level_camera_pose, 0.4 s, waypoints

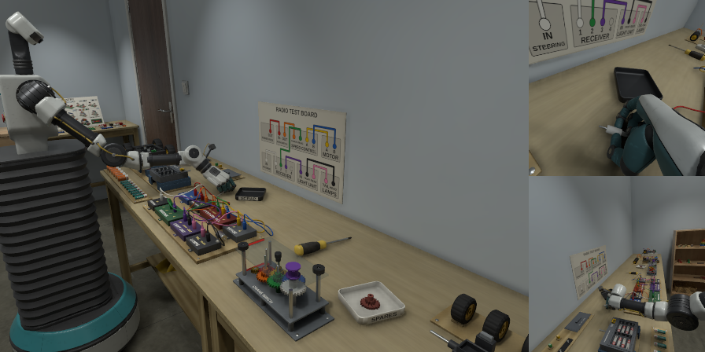R -175 538 1458, 23 92 33, 82 0 -58, 0, tips 18 36 105, 21 57 107, 7 44 68, -10 40 61, -21 40 55. Base. Camera 533, -1 31 95, 100 3 0
R456634615523592533582500442000t500500500i500500500m500500500r500500500l500500500 B500500500

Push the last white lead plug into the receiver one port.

R456630614523592533582500442000t501511494i500489494m500500495r500501495l500501497
